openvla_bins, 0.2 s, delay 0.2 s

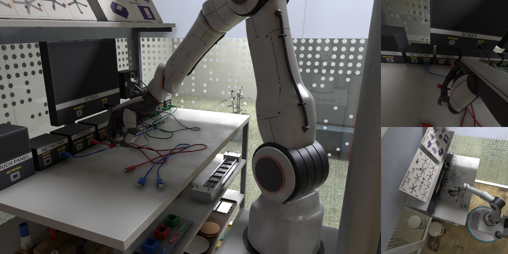R -246 67 1029, -29 96 -1, -69 -20 70, 0, tips 25 53 154, 26 79 156, 10 62 93, -14 58 83, -30 58 75. Base. Camera 415, -1 -95 -30

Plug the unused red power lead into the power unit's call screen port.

121 126 131 134 143 127 1 128 128 128 128 128 128 128 129 127 128 129 128 128 128 127 128 128 128
